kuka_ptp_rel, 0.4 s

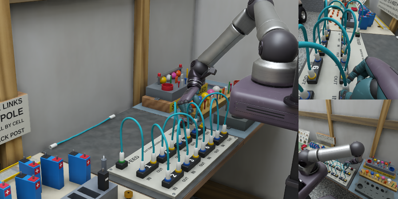R joints 61 77 37 88 -9 60 -90, 382 -118 90, -45 18 -87, 34 94 1, 4, tips 15 33 124, 16 59 125, 6 45 64, -10 42 56, -22 42 51. Torso joints 886. Base. Camera -260 1219 714, 51 -79 -35, -83 -55 3

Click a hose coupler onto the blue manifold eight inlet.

PTP_REL {A1 -0.24, A2 0.33, A3 -0.18, A4 -0.48, A5 0.05, A6 0.35, A7 0.26}
GRIP(0.0)
